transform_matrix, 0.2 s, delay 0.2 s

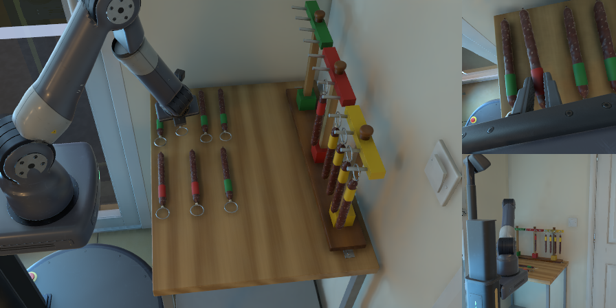R 386 307 56, 0 57 -82, 99 10 8, 17. Base. Camera 412 -746 1078, 8 65 -75, 99 -11 1
matrix: -0.130 0.992 0.003 0.386 0.812 0.104 0.575 0.307 0.570 0.077 -0.818 0.056; gripper: 0.017
base: 0.000 0.000 0.000

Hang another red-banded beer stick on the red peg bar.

matrix: -0.359 0.931 0.069 0.427 0.852 0.296 0.433 0.292 0.382 0.214 -0.899 0.089; gripper: 0.015
